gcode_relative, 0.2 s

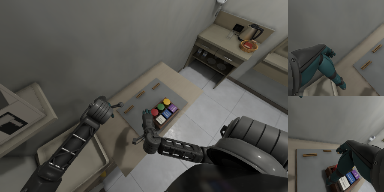R 343 -179 234, 26 -12 -96, 70 -66 27, 96, tips 16 -12 123, 21 104 125, 4 106 125, -12 107 122. L 517 -50 357, 0 0 -100, -98 18 0, 96, tips 15 12 123, 21 -106 124, 4 -106 125, -13 -107 122. Base. Camera 207 -45 927, 34 -33 -88, -69 -72 0

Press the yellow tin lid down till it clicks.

M2
